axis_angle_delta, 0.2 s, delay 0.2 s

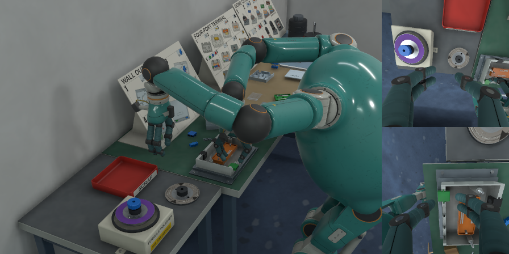R 304 246 68, 2 0 -100, 100 -3 2, 40, tips 0 -28 146, 12 27 147, -12 31 147. L 427 477 222, 0 0 -100, 0 -100 0, 36, tips 0 27 146, 12 -26 147, -12 -26 147. Base. Camera -175 1494 955, 39 -78 -50, -91 -42 -5

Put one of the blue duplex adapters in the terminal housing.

right position: 5.4 -4.2 3.3; rotation: -0.02 0.02 1.00 20.1; gripper: 3.8; thumb: 0.0 0.0 0.0; index: 0.0 0.0 0.0; middle: 0.0 -0.3 0.0
left position: 0.0 0.0 0.0; gripper: 3.6; thumb: 0.0 0.0 0.0; index: 0.0 0.0 0.0; middle: 0.0 0.0 0.0
base: 0.0 0.0 0.0
